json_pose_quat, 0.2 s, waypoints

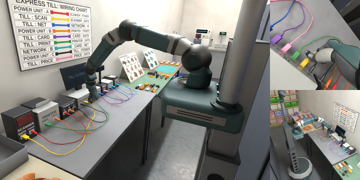R 691 -98 859, 61 2 -79, -79 -3 -61, 0, tips 53 53 113, 20 45 119, 5 36 70. Base. Camera 22 709 1343, 36 -86 -36, -91 -40 5
{"arm": {"position": [0.691, -0.098, 0.859], "rotation": [0.230, -0.681, 0.658, -0.223], "gripper": 0.000, "thumb": [0.053, 0.053, 0.113], "index": [0.020, 0.045, 0.119], "middle": [0.005, 0.036, 0.070]}, "base": [0.000, 0.000, 0.000]}

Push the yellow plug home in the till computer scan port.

{"arm": {"position": [0.692, -0.098, 0.847], "rotation": [0.230, -0.681, 0.658, -0.224], "thumb": [0.054, 0.053, 0.114], "index": [0.020, 0.046, 0.119]}}
